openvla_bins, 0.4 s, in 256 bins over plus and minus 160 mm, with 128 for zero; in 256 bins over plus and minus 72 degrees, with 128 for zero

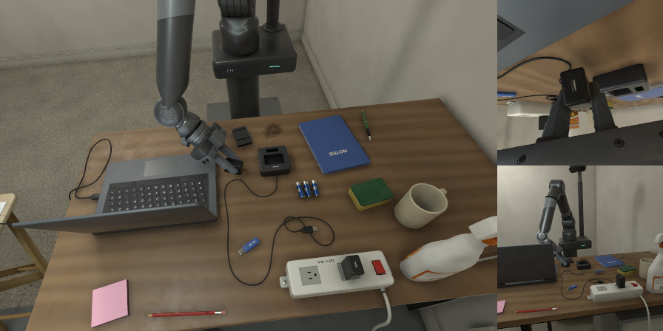R -40 -1 718, 68 61 41, 27 -72 64, 25. Camera 632, -4 -59 -81

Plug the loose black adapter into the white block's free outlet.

140 125 96 107 110 126 1
